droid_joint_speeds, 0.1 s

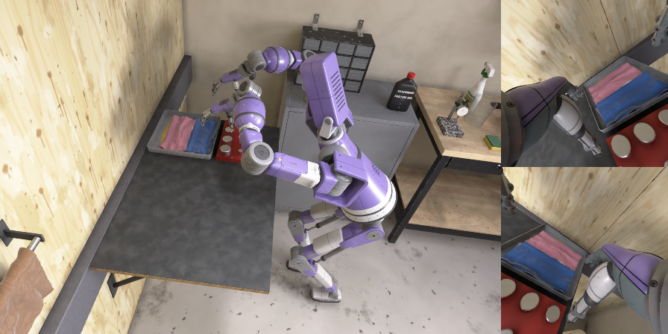R joints -9 122 64 104 87 -69 45, 570 -260 1086, 9 0 -100, 100 0 9, 96, tips 15 -12 123, 21 106 124, 4 106 125, -13 107 122. L joints 139 13 -74 91 64 -99 72, 569 -40 1086, 8 0 -100, -100 0 -8, 96, tips 15 12 123, 21 -105 125, 4 -107 125, -13 -106 122. Torso joints 319. Base. Camera 374 1141 1980, 2 -73 -69, -99 -12 9

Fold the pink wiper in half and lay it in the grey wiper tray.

[-0.03, 0.04, -0.01, -0.05, 0.00, 0.02, -0.02, 0.00, 0.000, 0.000, 0.000, 0.000, 0.000, 0.000, 0.000, 0.000, 0.000, 0.000, 0.000, 0.000, -0.02, 0.00, -0.01, -0.05, -0.01, 0.03, -0.03, 0.00, 0.000, 0.000, 0.000, 0.000, 0.000, 0.000, 0.000, 0.000, 0.000, 0.000, 0.000, 0.000, 0.000, -0.290, 0.000, 0.00]
